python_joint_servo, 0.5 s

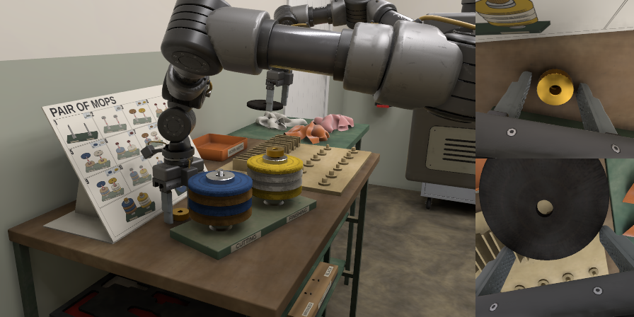R joints 119 41 -132 70 -73 24 -59, 607 -481 165, 8 -3 -100, -9 -100 3, 107. L joints 101 13 -124 80 -60 15 -38, 592 165 15, 0 0 -100, -28 -96 0, 58. Torso joints 714. Camera 93 913 405, 41 -87 -28, -90 -43 0
right.servo_j([2.073, 0.712, -2.306, 1.223, -1.268, 0.419, -1.029])
right.gripper.move(0.107)
left.servo_j([1.759, 0.226, -2.173, 1.400, -1.048, 0.269, -0.668])
left.gripper.move(0.058)
torso.move(0.714)

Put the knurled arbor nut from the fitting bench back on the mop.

right.servo_j([2.074, 0.712, -2.305, 1.225, -1.268, 0.418, -1.027])
right.gripper.move(0.097)
left.servo_j([1.764, 0.228, -2.171, 1.403, -1.052, 0.272, -0.669])
left.gripper.move(0.031)
